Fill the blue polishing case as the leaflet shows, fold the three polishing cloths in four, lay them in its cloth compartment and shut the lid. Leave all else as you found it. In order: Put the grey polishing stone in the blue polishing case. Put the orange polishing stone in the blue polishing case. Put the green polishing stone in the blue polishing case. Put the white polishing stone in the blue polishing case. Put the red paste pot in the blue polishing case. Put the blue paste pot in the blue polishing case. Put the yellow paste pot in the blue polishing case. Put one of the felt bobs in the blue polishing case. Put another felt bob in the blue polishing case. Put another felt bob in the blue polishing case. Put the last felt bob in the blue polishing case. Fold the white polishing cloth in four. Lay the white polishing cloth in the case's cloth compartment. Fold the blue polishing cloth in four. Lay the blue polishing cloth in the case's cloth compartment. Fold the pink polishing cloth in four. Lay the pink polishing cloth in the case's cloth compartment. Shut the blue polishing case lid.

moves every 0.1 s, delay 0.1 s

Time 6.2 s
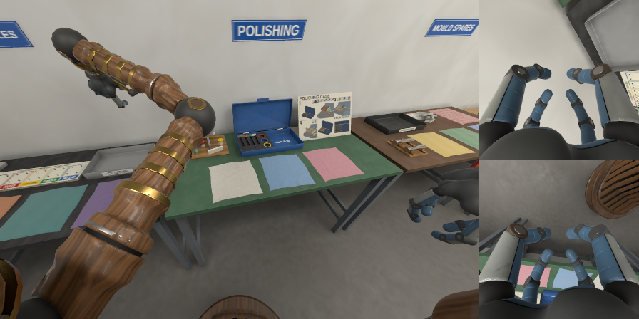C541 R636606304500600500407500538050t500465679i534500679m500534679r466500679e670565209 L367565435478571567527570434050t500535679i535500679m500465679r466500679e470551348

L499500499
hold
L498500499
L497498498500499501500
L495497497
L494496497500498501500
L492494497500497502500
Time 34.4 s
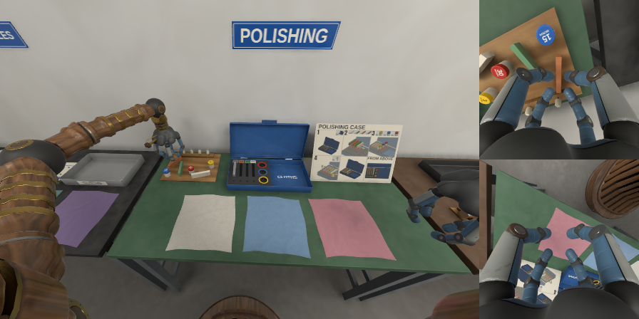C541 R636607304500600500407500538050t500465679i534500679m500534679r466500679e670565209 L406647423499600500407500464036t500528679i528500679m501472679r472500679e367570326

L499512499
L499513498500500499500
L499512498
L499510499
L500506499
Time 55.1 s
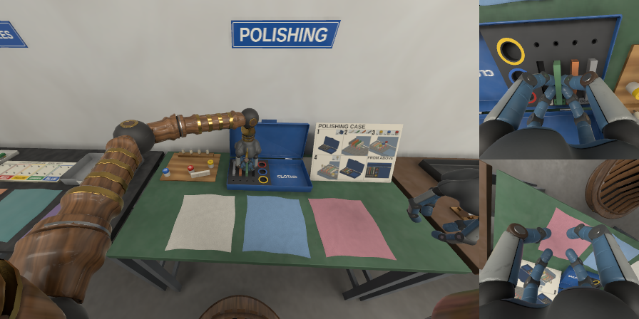C541 R636606304500600500407500538050t500465679i534500679m500534679r466500679e670565209 L510649402499600500423500436014t500516678i518496678m502482677r485502677e419569352

L499502499t503488493
Lt503488493
Lt503488493
Lt503488493
Lt503488493
Lt502491495i486505492m496512493r510496494
L499499499t501497499i495504498m497504498r503497499
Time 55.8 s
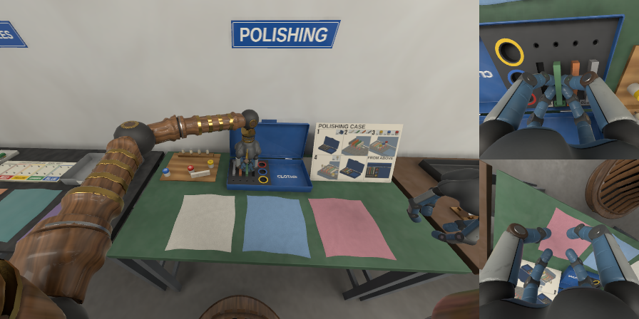C541 R636606304500600500407500538050t500465679i534500679m500534679r466500679e670565209 L510650402499600500423500436014t500516678i518496678m502482677r485502677e419570352

Lt500501500i501500500m500499500r499500500
Lt500501500i501501500m499499500
Lt500502500i502501500m499498500r498499500
Lt500502500i502501500m499498500r497499500
Lt500503500i503501500m499497500r497499500
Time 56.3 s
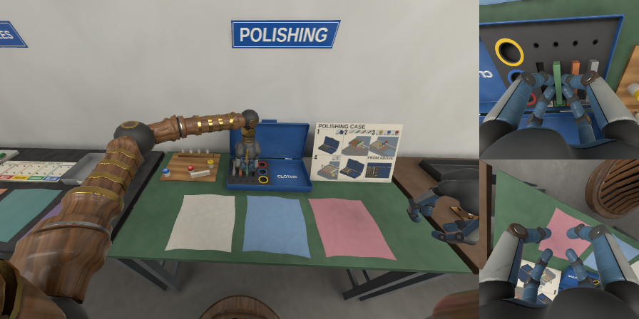C541 R636606304500600500407500538050t500465679i534500679m500534679r466500679e670565209 L510650402499600500423500436020t500519679i520495678m503479678r483503677e419570352

Lt500502499r497499500
hold
Li500501500m500501500r498499500
Li499500500m500502500
Lr499500500
Lr500501500
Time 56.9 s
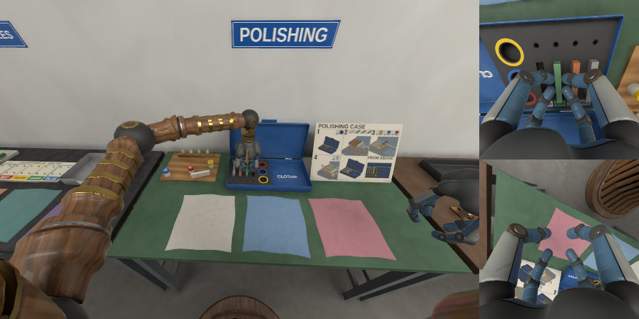C541 R636606304500600500407500538050t500465679i534500679m500534679r466500679e670565209 L510650402499600500423500436023t500521678i522496678m502479678r480502677e419570352

hold
hold
L499489499
L498478499500501499500r500500501
L493472498500503499500t500501501i500501500e495486499
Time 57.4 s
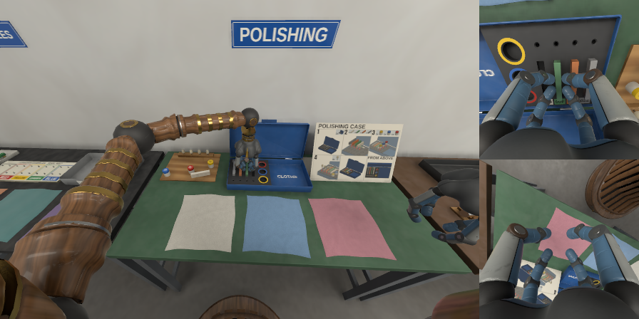C541 R636606304500600500407500538050t500465679i534500679m500534679r466500679e670565209 L510645402500600501423500436022t500521678i522496678m502479678r479502677e419568352

L486473498500506500500t500504501i504502500m499496500r496499501e492483498
L480481499500511500500t500506501i506503500m498493501r493498501
L477492498500514500500t500506500
L474496498500515500500
L474499497499516500500
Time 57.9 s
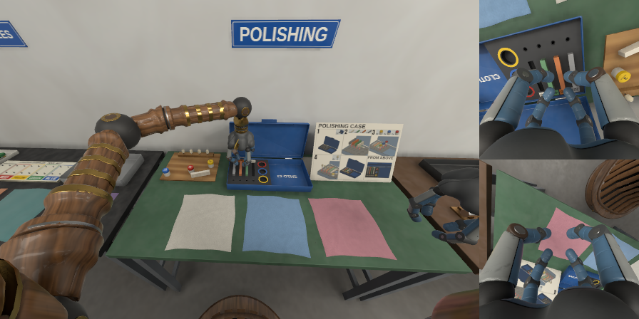C541 R636606304500600500407500538050t500465679i534500679m500534679r466500679e670564209 L498636402500600501410500457036t500528678i527499678m500472679r473500678e409563349

L473499498499516500500
L473499498500516500500i501501501e480499493
L473499497500516500500e481498493
L473499497500516500500r499500500e482500493
L473499498500516500500e483501493
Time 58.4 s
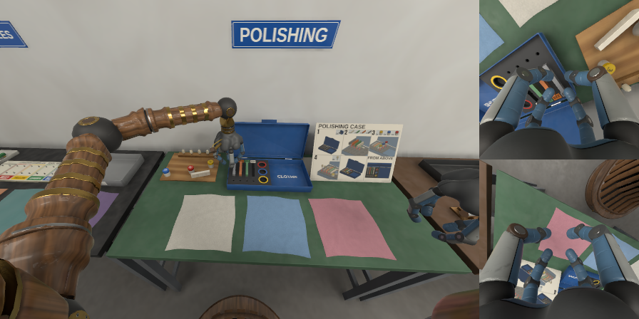C541 R636606304500600500407500538050t500465679i534500679m500534679r466500679e670565209 L485637401500600501401500484037t500528678i529500679m500472679r472500678e396563345

L473499498500516500500e482502492
L470499497500516500500e481501491
L468499497500516500500e479500489
L467499497500515500500
L467499497500515500500
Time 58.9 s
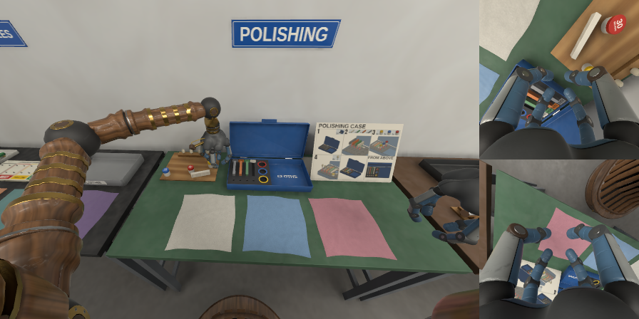C541 R636606304500600500407500538050t500465679i534500679m500534679r466500679e670564209 L469636400501600501401501515037t500528678i529500679m500472679r472500678e384563338

L468500497500516500500
L468500498500516501500e482499488
L468500497499516501500e483498488
L470502497499515500500e485502489
L476509498500511500500
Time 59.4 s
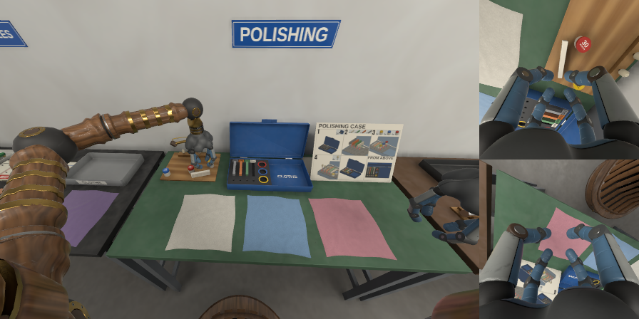C541 R636605304500600500407500538050t500465679i534500679m500534679r466500679e670564210 L451637399501600500411501547037t500528678i529500679m500472679r472500678e373563331

L483516499500507500500
L491518499500504500500
L497517499
L499510499
hold
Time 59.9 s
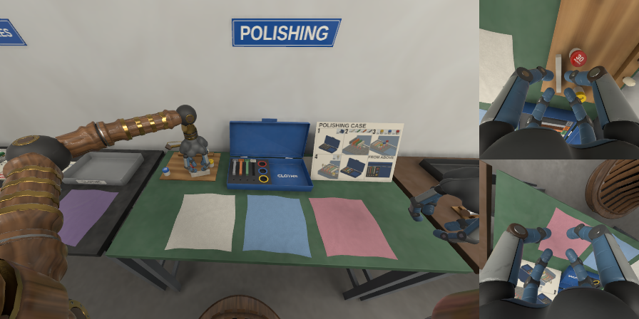C541 R636605304500600500407500538050t500465679i534500679m500534679r466500679e670564209 L448644399501600500414501551037t500528678i529500679m500472679r472500678e370568329

hold
hold
L500507499
L500516498
L500520498500499500500
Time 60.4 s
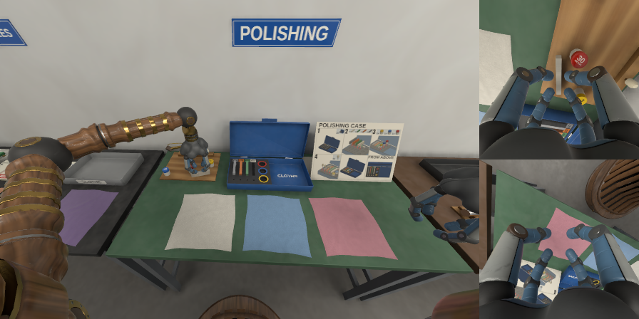C541 R636605304500600500407500538050t500465679i534500679m500534679r466500679e670564210 L448649399501600500414501551037t500528678i529500679m500472679r472500678e370570329

L499518499
L499510499
Lt500500501
hold
hold
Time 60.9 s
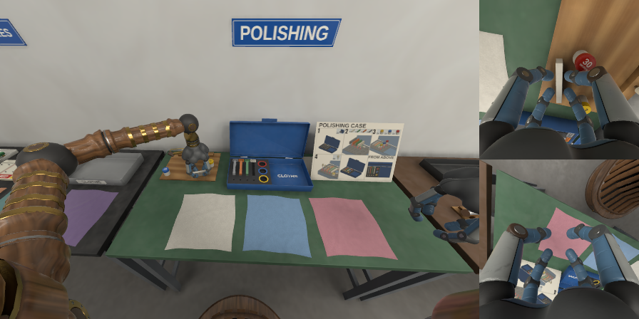C541 R636605304500600500407500538050t500465679i534500679m500534679r466500679e670564210 L448653399500600500414500550037t500528679i529500679m500472679r472500678e370573329

Lt500497500i496500500m500503500r502500501
L499500499t500494500i494500500m500505500r504500501
Lt500494500i494500500m500505500r505500500
Lt500494500i494500500m500505500r506500500
Lt500494500i494500500m500505500r506500500
Lt500499500i493500500m500505500r506500500
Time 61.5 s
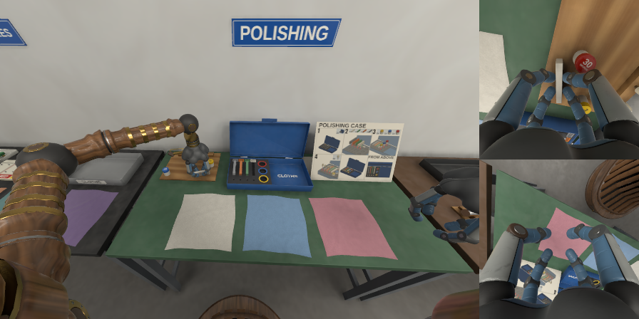C541 R636605304500600500407500538050t500465679i534500679m500534679r466500679e670564210 L448653399500600500414500550024t500521680i522500680m500478679r477500679e370574329

Lt500500499i499500499m500501499r506500499
Lt500494497i494501496m500505497r505499497
Lt500488495i487501493m499512494r511499494
L499499499t500485493i480501489m499518490r517499490
Lt500486492i479503488m498519489r518498489
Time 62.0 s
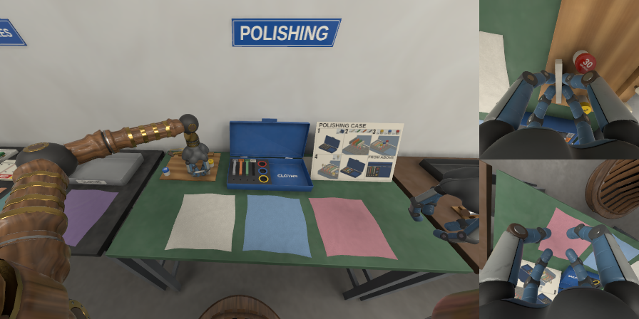C541 R636605304500600500407500538050t500465679i534500679m500534679r466500679e670564209 L448653398500600500414500550017t500518679i519497679m502481678r482502678e370574329

Lt500488493i480506488m497517490r516496490
Li481508489m496516491r514494492
Li481509489r513493493
hold
L499498499
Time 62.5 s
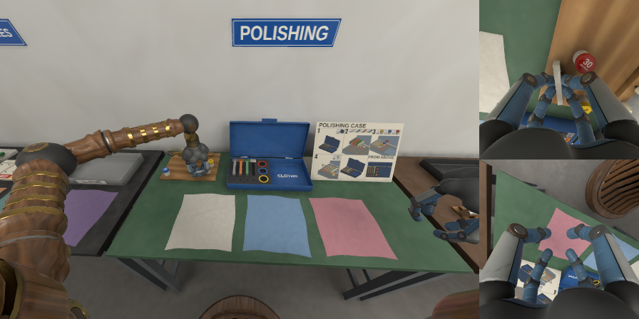C541 R636605304500600500407500538050t500465679i534500679m500534679r466500679e670564210 L448653398500600500414500550014t500516678i517496678m502483677r485503677e370574329

L499490499i481511489r513492492e502492502
L499480499
L500470499i481512489m495516491r513491492
L502465499500499500500
L509471501500495500500i481513489r513490493
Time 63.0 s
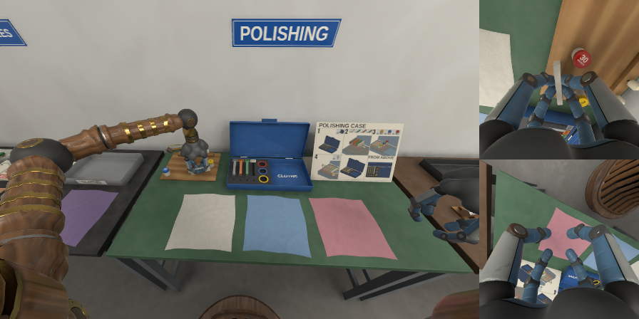C541 R636605304500600500407500538050t500465679i534500679m500534679r466500679e670564209 L448643399500600500413500550014t500516678i517496678m503483677r485503677e370567329

L515483502500490500500e515487511
L520492504500486501500i481514488m494516491r513489492e519492514
L523496505500485500500e519499514
L524497505500485500500t501488493r513488492e519499513
L523499503500484500500e520500513
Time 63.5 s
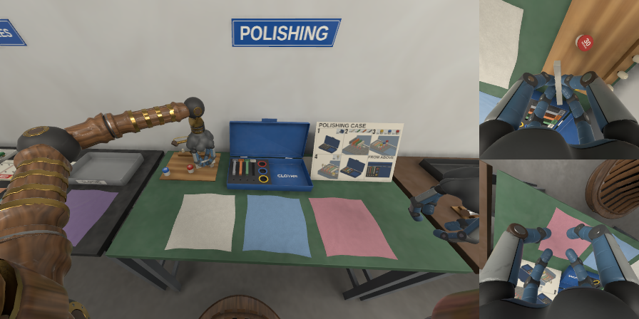C541 R636606304500600500407500538050t500465679i534500679m500534679r466500679e670565209 L458637401500600500404500529014t500516678i517497678m503483677r485503677e379564335

L525498503501485500500e521500513
L526498503501485500500e522500513
L529499501501485499500t501488493m492516491r513488492e523500513
L533499500501485499500t501488493
L534499499501485500500t501488493
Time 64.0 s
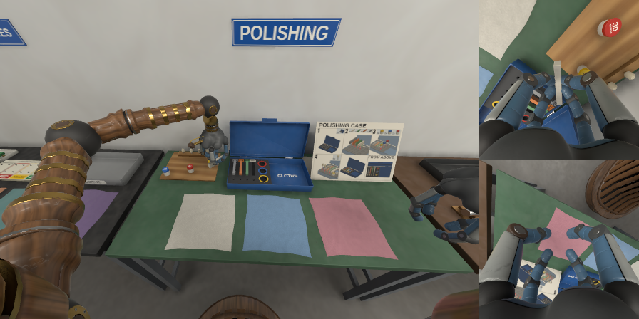C541 R636605304500600500407500538050t500465679i534500679m500534679r466500679e670564209 L474636403499600501400499500014t500516678i517497678m503483677r485503677e391563342

L535499498500484500500t501488493
L535499498500484499500t501488493e529498512
L534499498501485499500t502488494m491516491
L534499498501485500500t502488494
L534500499500485500500t502488493
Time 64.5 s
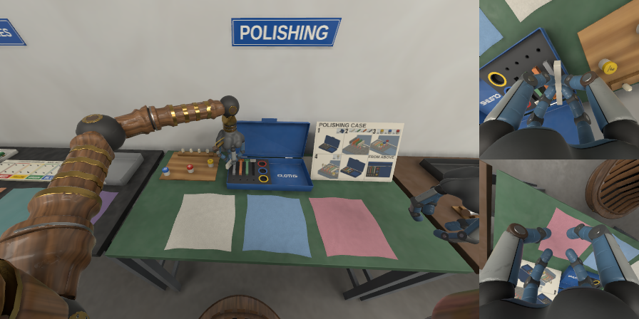C541 R636605304500600500407500538050t500465679i534500679m500534679r466500679e670564209 L494636402499600501405499470014t500516678i517497678m503483677r485503677e406562348

L534499499500485500500t502488493
L534499498501485500500t502488493e533498508
L533500498501485499500t502488493e532497507
L531502498501485499500t502488493
L523510499501489499500t502488493m490516490
